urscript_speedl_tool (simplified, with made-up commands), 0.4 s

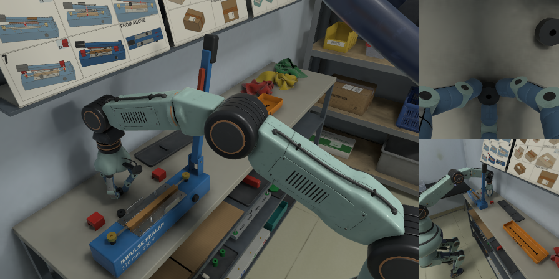R -251 629 656, 0 100 0, -88 0 -47, 17, tips 0 -17 146, 14 8 146, -14 8 146. Base. Camera 1489, 1 57 82, 100 -1 0

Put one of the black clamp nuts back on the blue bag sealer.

speedl(in_tool([0.000, 0.000, -0.042, 0.00, 0.00, 0.00]), a=5)
rq_move(251)
set_thumb([0.000, 0.000, 0.000])
set_index([0.000, 0.000, 0.000])
set_middle([-0.001, 0.001, 0.003])
set_base([0.000, 0.000, 0.000])
